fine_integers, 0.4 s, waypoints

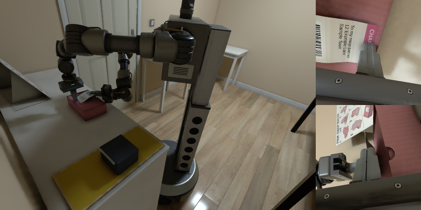R 545 84 891, 100 -1 -9, -9 -11 -99, 0. L 619 155 880, -2 -3 -100, 62 78 -4, 0. Base. Camera 113 903 1407, 3 -83 -55, -99 -9 9
54545,8415,89057,-13524,12297,-12521,0,61887,15463,87965,-10329,-29553,534,0,0,0,0

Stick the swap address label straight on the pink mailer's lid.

54500,8419,88753,-13542,12311,-12502,45,61865,15533,87584,-10326,-29577,522,14,1,0,2
